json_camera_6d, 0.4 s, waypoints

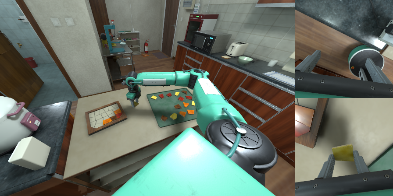R -92 39 731, 0 74 67, 44 -60 67, 45. L -639 283 239, 0 74 67, 79 -41 45, 110. Base. Head -37 42. Camera 1428, 0 -74 -67
{"right": {"position": [-0.092, 0.039, 0.731], "rotation": [-0.899, -0.295, 0.323, 0.438, -0.604, 0.666], "gripper": 0.045}, "left": {"position": [-0.639, 0.283, 0.239], "rotation": [-0.610, -0.534, 0.586, 0.792, -0.410, 0.452], "gripper": 0.110}, "base": [0.000, 0.000, 0.000], "head": [-0.654, 0.736]}

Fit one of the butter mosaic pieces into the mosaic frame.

{"right": {"position": [-0.212, 0.072, 0.702], "rotation": [-0.715, -0.475, 0.513, 0.699, -0.480, 0.530], "gripper": 0.035}, "left": {"position": [-0.639, 0.283, 0.239], "rotation": [-0.610, -0.534, 0.585, 0.792, -0.410, 0.452], "gripper": 0.110}, "base": [0.000, 0.000, 0.000], "head": [-0.654, 0.736]}
